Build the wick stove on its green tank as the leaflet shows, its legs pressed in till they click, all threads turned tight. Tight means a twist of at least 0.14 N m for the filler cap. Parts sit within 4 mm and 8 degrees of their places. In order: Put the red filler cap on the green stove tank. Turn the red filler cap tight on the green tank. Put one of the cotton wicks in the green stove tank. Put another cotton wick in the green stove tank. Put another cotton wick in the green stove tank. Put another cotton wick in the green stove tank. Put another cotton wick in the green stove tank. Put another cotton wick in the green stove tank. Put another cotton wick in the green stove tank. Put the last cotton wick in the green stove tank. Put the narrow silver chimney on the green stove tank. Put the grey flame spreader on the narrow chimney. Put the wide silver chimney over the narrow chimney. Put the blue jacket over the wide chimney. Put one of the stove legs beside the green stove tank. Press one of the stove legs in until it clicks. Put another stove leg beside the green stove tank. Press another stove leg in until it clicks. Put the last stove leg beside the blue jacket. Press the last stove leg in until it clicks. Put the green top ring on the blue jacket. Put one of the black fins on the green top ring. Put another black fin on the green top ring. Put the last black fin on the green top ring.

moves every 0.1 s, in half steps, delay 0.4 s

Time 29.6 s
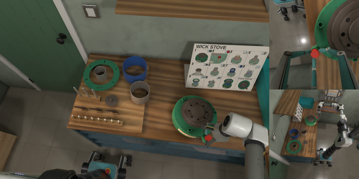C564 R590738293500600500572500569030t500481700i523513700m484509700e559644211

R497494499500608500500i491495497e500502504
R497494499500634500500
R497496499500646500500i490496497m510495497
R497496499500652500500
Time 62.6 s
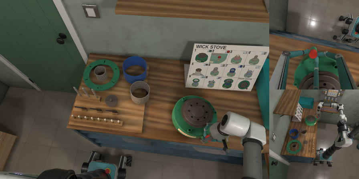C564 R589739294500600500409500542025t500478699i507516697m493516697e559643212

R498496496500356500500t500497500i504498500m497500500
R498496496500368500500t500499500i504498500
R498496496500392500500t500502500
R497496499502430499500i502498499
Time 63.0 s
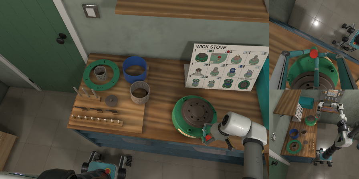C564 R589739294499600500400500502031t500475699i507519697m489517698e559644212

R497496499502462499500i500499500
Ri499499500
hold
Ri498499500
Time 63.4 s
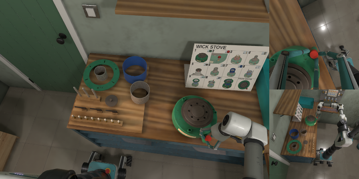C564 R590739294499600500417499444032t500476699i511518697m487518698e559643212

hold
Rt500501501i508493502m496492501
R496498500500502500500t500506501i509493502m498491501
R496498500500504500500t500509501m495495501
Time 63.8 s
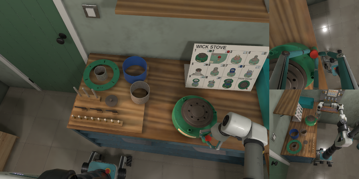C564 R590738294500600500421500438032t500476699i511518697m487518698e559643212

R497498499500508500500t500502499i496495499m503495499
R497498497500514500500t500504497i488493497m510492496
R497498497500526500500t500508495i483490494m517490493
R497498497500536500500t500507497i488493496m514493495
R497496499500534500500i488495496m513494496
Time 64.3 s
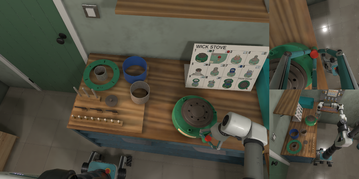C564 R590739294500600500420500439029t500480700i519511699m482512699e559643212

R497496499500528500500
R497496499500534500500t500509498i484495495m513491495
R497496497500546500500t500510497i482495494m515489494e500506504
R497496497500558500500t500512496i480495493m516487493
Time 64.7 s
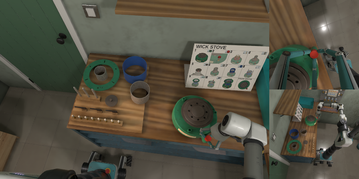C564 R590739294500600500412500452027t500480698i518508699m485511698e559643212

R497496497500564500500i479496493
R497496497499568498500t500511497i477498493m513484494
R497496497499568498500i477500493m511482494
R496494500500568500500i478502494m511480494
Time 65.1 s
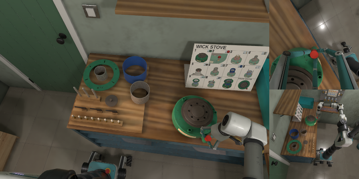C564 R590739294500600500404500471026t500480698i519506699m487514698e559644212

R496494502500568500500i479505495m510478494
R496494502500570500500i478508495m509476493
R496494502502566499500i479510495m507473493e501504506
R497494503502550499500
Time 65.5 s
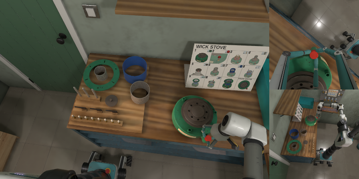C564 R590739294500600500400500505025t500481698i517502698m489516698e559643212

hold
Rt500514496i488497496m505473494
Rt500514496i497490498m502474494
Rt500513496i499488499
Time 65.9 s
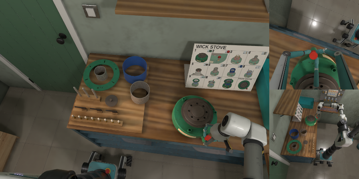C564 R589739293500600500407500538024t500479698i511512698m491516698e559644212

Ri499488498
Rt500521493i495485496m504471492
Rt500531488i484478490m514465486
R504494498500502500500t500533487i483477489m515463485
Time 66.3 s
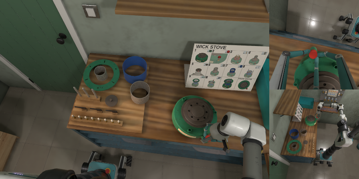C564 R589739294500600500410500543024t500477698i507514697m493515697e559644212

R504494498500506500500t500531488i485477490m514463485
R504494498502512499500t500528490i486476491m513462486
R505494498502520499500i487476491m512462486
R505494498502524499500i488476491m510462486
R505494496500528500500
R505494496500530500500i488476491m508462487
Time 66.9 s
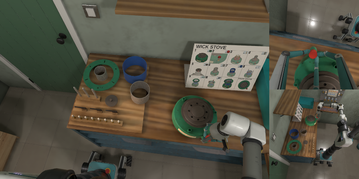C564 R589739294499600500411500545022t500478698i507513697m495514697e559644212

R505494496500530500500
R504494494499526498500i487475490m505463488
R504494494499518498500
R503494492i485475490m502464489
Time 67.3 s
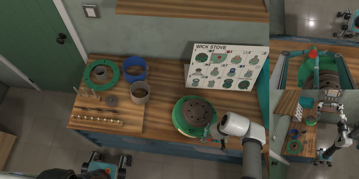C564 R589739295499600500417500556022t500477698i509511697m498514697e559643213

R503494492500506500500t500530489i484474489m500464490
hold
Ri484474489m499465491
hold
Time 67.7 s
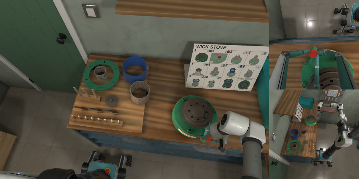C564 R589739295500600500424500565023t500477698i512510697m500514696e560643213

R503494492500502500500i484473489m498465492
R503494492500512500500
R503494492500522500500i484472488m497466492
R502494490500530500500
R502494490500536500500
R502494490500538500500t501531489i481473488m495466493
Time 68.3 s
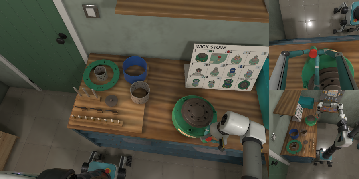C564 R589739295500600500425500566023t500476698i513509697m500514696e560643213

R502494490500540500500
R504494494500538500500e500504500
R504494494499534498500t501531488i483476488
R504494494499526498500t501530489i482477489
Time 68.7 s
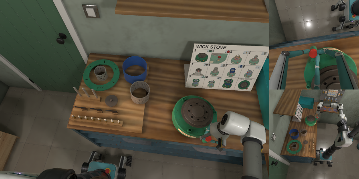C564 R589739295500600500435500576022t500476698i513507697m501514695e559643212

hold
Rt501530489i481478488m493467494
Rt501533487
R506494499t501534486i483494493m496466493
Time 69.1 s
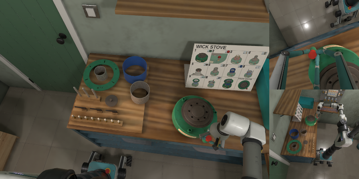C564 R589739295500600500451500587021t500477698i513505697m502514695e559644212

Rt500524491i476504492m516476488
Rt500523492i479501492m517479488
Rt500514496i489505497m506485495
Rt500498501i507514504m484498504
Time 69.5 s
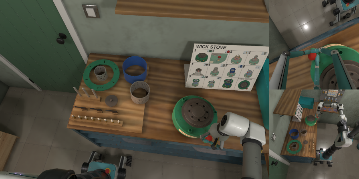C564 R589739293500600499455500589019t500482696i507487691m502515694e559644212

Rt500487504i520521508m470505508
Rt500486503i522523508m465507508
Rt500488503i516516505m461510509
Rt500497501i504507501m470502504
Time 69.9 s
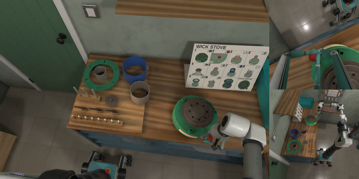C564 R589739293500600499456501590015t500485696i505489692m510511691e559644212

Ri499502500m492498501
R497496497500498500500m504496499
R495496498500488500500m509496499
R497496497500472500500
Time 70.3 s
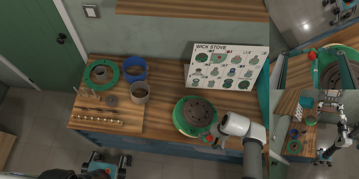C564 R590739294500600500455500589049t500471700i527514700m473519700e559644212

R497496497500440500500m503499500
R497496499500408500500
R497496499500384500500e499502503
R497496499500372500500
